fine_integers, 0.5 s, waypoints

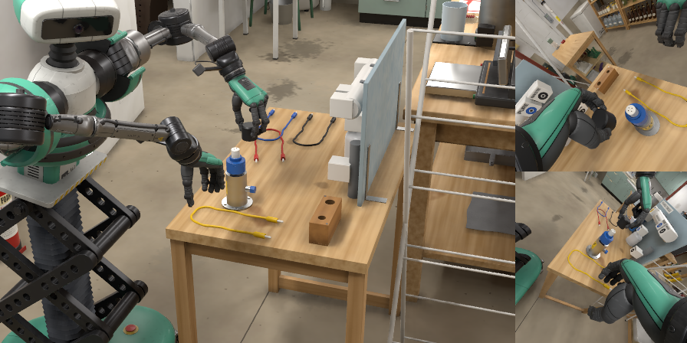R 437 -70 918, 0 -1 -100, 12 99 -1, 59, tips 15 10 124, 21 84 125, 4 84 125, -12 85 122, -27 84 111. L 456 224 959, 1 0 -100, -92 38 0, 33, tips 15 -24 124, 25 -71 125, 6 -72 125, -10 -42 56, -22 -42 51. Base. Camera 1074 -1441 1760, -30 83 -46, 94 33 -2
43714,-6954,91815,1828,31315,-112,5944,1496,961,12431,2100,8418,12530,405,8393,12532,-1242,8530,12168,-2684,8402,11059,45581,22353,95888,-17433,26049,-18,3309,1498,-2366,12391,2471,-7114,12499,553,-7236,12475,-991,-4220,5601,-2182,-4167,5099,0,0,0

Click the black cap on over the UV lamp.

43729,-6962,91818,1830,31309,-101,5922,1513,961,12430,2094,8397,12529,407,8408,12535,-1246,8572,12167,-2794,8786,10951,43809,17043,95486,-15702,27257,-49,1831,1993,-6271,10781,2147,-4909,11816,521,-5217,11665,-1041,-4172,5660,-2114,-4088,5162,-8,-3,-4
